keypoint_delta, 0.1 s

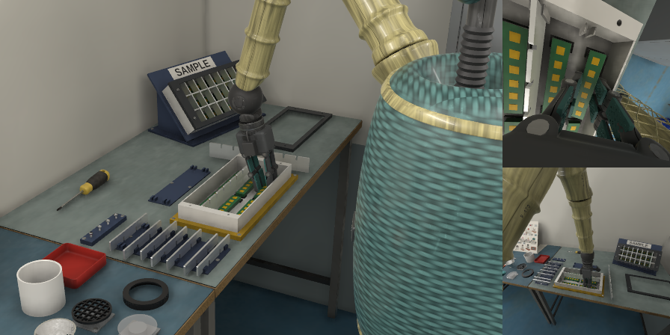R 51 758 1554, 24 97 -5, 88 -24 -41, 24. Base. Camera 790, 1 42 91, 100 -2 0

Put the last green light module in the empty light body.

R503502504501499487487503495 B500500500
